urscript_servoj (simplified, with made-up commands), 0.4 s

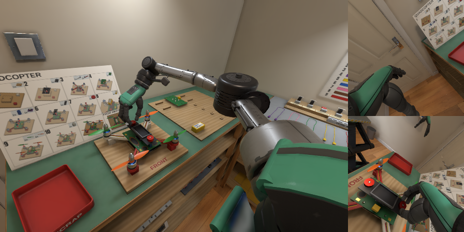R joints 106 52 -101 60 133 -85 -84, 563 -318 972, -1 0 -100, 0 100 0, 18, tips 14 30 124, 24 64 125, 6 63 125, -10 42 56, -22 42 51. L joints 52 75 -14 130 74 -94 42, 432 286 1085, 1 0 -100, -100 1 -1, 96, tips 15 12 123, 21 -106 124, 4 -106 125, -13 -107 122, -28 -104 102. Torso joints 231. Base. Head -46 26. Camera 128 -66 1304, 56 -64 -52, -71 -70 10
right: servoj([1.8557, 0.9144, -1.7620, 1.0510, 2.3283, -1.4829, -1.4729])
right: rq_move(207)
right: set_thumb([0.014, 0.030, 0.124])
right: set_index([0.024, 0.064, 0.125])
right: set_middle([0.006, 0.063, 0.125])
right: set_ring([-0.010, 0.042, 0.056])
right: set_little([-0.022, 0.042, 0.051])
left: servoj([0.9091, 1.3175, -0.2476, 2.2757, 1.2966, -1.6340, 0.7347])
left: rq_move(0)
left: set_thumb([0.015, 0.012, 0.123])
left: set_index([0.021, -0.106, 0.124])
left: set_middle([0.004, -0.106, 0.125])
left: set_ring([-0.013, -0.107, 0.122])
left: set_little([-0.028, -0.104, 0.102])
set_torso([0.231])
set_base([0.000, 0.000, 0.0000])
set_head([-0.7984, 0.4554])

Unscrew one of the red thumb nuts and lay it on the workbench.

right: servoj([2.0153, 1.2067, -1.8951, 1.5774, 1.9585, -0.9430, -0.4582])
right: rq_move(179)
right: set_thumb([0.014, 0.025, 0.124])
right: set_index([0.024, 0.069, 0.125])
right: set_middle([0.006, 0.069, 0.125])
right: set_ring([-0.010, 0.040, 0.063])
right: set_little([-0.021, 0.040, 0.055])
left: servoj([0.9086, 1.3173, -0.2476, 2.2758, 1.2954, -1.6340, 0.7344])
set_head([-0.7958, 0.4548])
